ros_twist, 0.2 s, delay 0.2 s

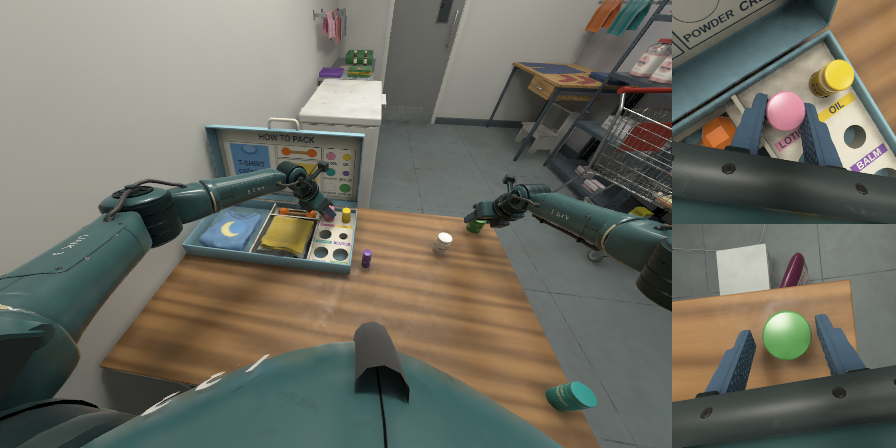R 696 -374 47, 52 4 -85, 9 -100 2, 59. L 648 112 67, 37 -37 -85, -71 -71 0, 32. Base. Head 8 45. Camera 110 11 553, 70 10 -71, 14 -99 0

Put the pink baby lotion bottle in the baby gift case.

right_twist: {linear: {x: 0.000, y: 0.000, z: 0.000}, angular: {x: 0.00, y: 0.00, z: 0.00}}
right_gripper: {position: 0.051}
left_twist: {linear: {x: 0.000, y: 0.000, z: 0.000}, angular: {x: 0.00, y: 0.00, z: 0.00}}
left_gripper: {position: 0.048}
cmd_vel: {linear: {x: 0.000, y: 0.000}, angular: {z: 0.00}}
head: {pan: 0.00, tilt: 0.00}
